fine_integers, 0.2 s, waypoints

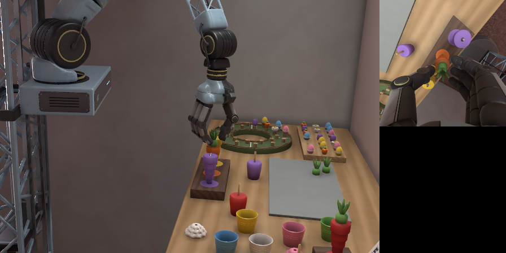R 519 0 157, 0 0 -100, -92 -40 0, 36, tips 0 -30 176, 30 27 178, 0 29 178, -30 27 178. Base. Camera 415 -1494 636, 2 96 -29, 100 -1 3
51937,17,15707,26212,-17250,-26,3564,0,-3040,17613,3034,2729,17771,0,2854,17800,-3034,2722,17772,0,0,0

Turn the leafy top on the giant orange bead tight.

51902,22,15784,29500,-10927,-68,3667,0,-3084,17608,3034,2816,17779,0,2873,17792,-3034,2793,17777,-2,1,0
